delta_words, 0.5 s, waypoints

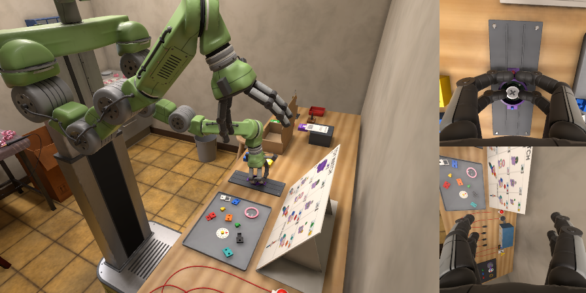R 66 263 498, 42 90 -9, 84 -42 -35, 126, tips 18 -74 147, 18 74 147, -18 74 147, -18 -74 147. L 145 725 857, 17 98 -9, -46 0 -89, 1, tips 18 11 128, 18 -7 128, -18 -17 130, -18 17 130. Base. Camera 748, -3 53 85, 100 5 0

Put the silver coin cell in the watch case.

R left 1 up 1 L left 1 away 1 tipnear 1 tipright 3t500500500i500500500m500506497r500494497 B500500500
